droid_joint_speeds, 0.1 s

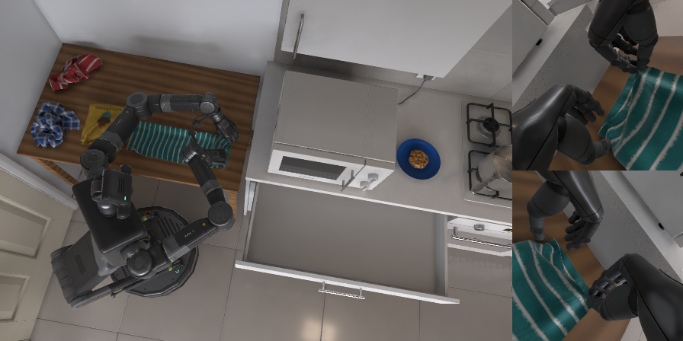R joints 102 2 -96 91 55 -95 104, 522 72 835, 2 -2 -100, 96 -26 2, 0, tips 17 41 124, 21 55 126, 7 51 126, -13 47 121, -27 49 110. L joints 85 38 -69 75 99 -68 -41, 604 157 829, 0 -1 -100, -32 95 -1, 36, tips 13 -21 124, 22 -72 127, 3 -71 126, -13 -71 122, -27 -73 109. Torso joints 179. Base. Camera 287 -507 2441, 21 27 -94, 86 -51 5

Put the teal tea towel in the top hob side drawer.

[-0.08, 0.01, -0.02, -0.02, -0.03, 0.07, -0.01, 1.00, 0.000, 0.000, 0.000, 0.000, 0.000, 0.000, 0.000, 0.000, 0.000, 0.000, 0.000, 0.000, 0.000, 0.000, 0.000, 0.01, -0.04, -0.01, -0.03, 0.00, -0.05, -0.05, 0.62, 0.000, 0.000, 0.000, 0.000, 0.000, 0.000, 0.000, 0.000, 0.000, 0.000, 0.000, 0.000, 0.000, 0.000, 0.000, 0.000, 0.000, 0.000, 0.00]
